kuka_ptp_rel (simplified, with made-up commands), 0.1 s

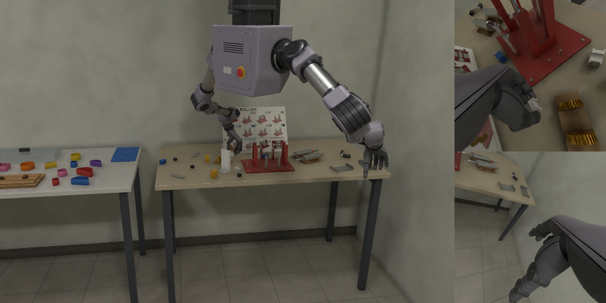R joints -45 62 126 27 -33 25, 320 -385 232, 0 0 -100, 94 34 0, 96, tips 15 -12 123, 26 105 124, 5 106 125, -16 106 122, -40 102 103. L joints -5 39 71 63 -64 -55, 305 514 53, -32 7 -95, -76 59 29, 22, tips 15 -29 124, 22 -66 125, 5 -66 125, -12 -63 122, -31 -62 109. Torso joints 683. Base. Camera -983 -1166 822, 56 75 -34, 80 -60 0

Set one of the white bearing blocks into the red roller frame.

R: PTP_REL {A1 0.05, A2 -0.17, A3 0.04, A4 0.07, A5 -0.12, A6 -0.19}
L: PTP_REL {A1 -1.92, A2 1.27, A3 3.17, A4 0.62, A5 -0.03, A6 2.10}
L: GRIP(18.8)
L: SET_index({index_x 0.0, index_y -1.4, index_z 0.6})
